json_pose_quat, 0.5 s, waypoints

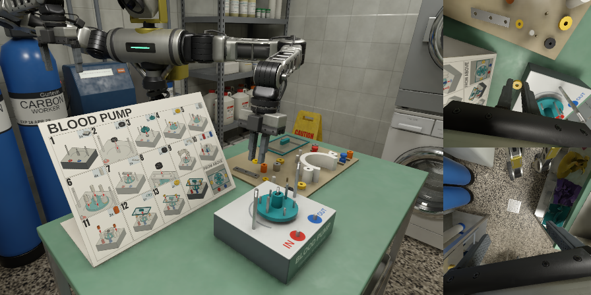R 295 -172 314, 0 0 -100, 0 100 0, 110. L 375 480 130, 13 -5 -99, 37 93 0, 18. Base. Camera 1026 580 440, -88 -26 -40, -29 96 1
{"right": {"position": [0.295, -0.172, 0.314], "rotation": [0.002, 0.000, 1.000, 0.000], "gripper": 0.110}, "left": {"position": [0.375, 0.480, 0.130], "rotation": [0.068, 0.185, 0.980, -0.015], "gripper": 0.018}, "base": [0.000, 0.000, 0.000]}

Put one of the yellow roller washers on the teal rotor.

{"left": {"position": [0.530, 0.533, 0.151], "rotation": [0.071, 0.147, 0.986, -0.011], "gripper": 0.000}}
